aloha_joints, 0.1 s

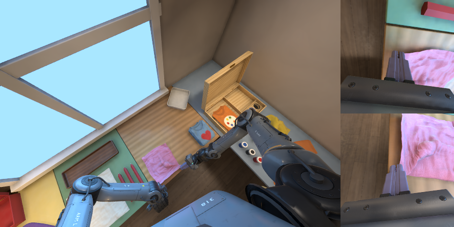R joints 42 37 -137 88 17 9 -172, 147 -93 35, -8 76 -64, 90 33 28, 2. L joints 44 16 -134 103 -39 -66 91, 106 108 41, 20 4 -98, 96 20 20, 2. Torso joints 636. Base. Head -25 67. Camera 213 -24 966, 36 -17 -92, -42 -91 0
[0.764, 0.273, -2.342, 1.795, -0.672, -1.157, 1.583, 0.02, 0.741, 0.650, -2.385, 1.540, 0.300, 0.155, -3.009, 0.02, 0.636, 0.000, 0.000, 0.000, -0.429, 1.162]

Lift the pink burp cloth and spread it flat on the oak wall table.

[0.763, 0.300, -2.306, 1.829, -0.720, -1.174, 1.587, 0.00, 0.770, 0.673, -2.388, 1.596, 0.282, 0.124, -3.007, 0.00, 0.636, 0.000, 0.000, 0.000, -0.429, 1.162]
